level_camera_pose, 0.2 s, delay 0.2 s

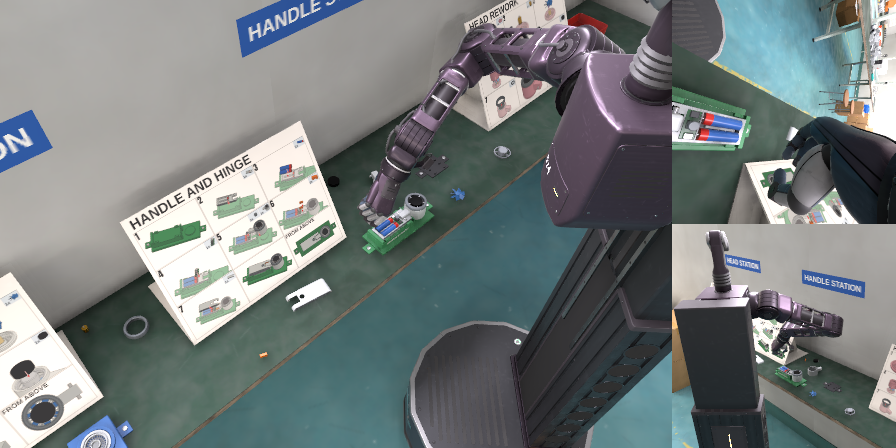R 62 919 781, -54 79 29, -6 31 -95, 6, tips 15 26 91, 15 53 92, 6 37 63, -8 34 55, -18 33 50. Base. Camera 1025, 0 78 63, 100 0 0
R515730445446579529494531405006t500500500i500500500m500500500r500500500l500500500 B500500500

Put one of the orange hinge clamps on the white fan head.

R514730453453584529490527404006r499500500
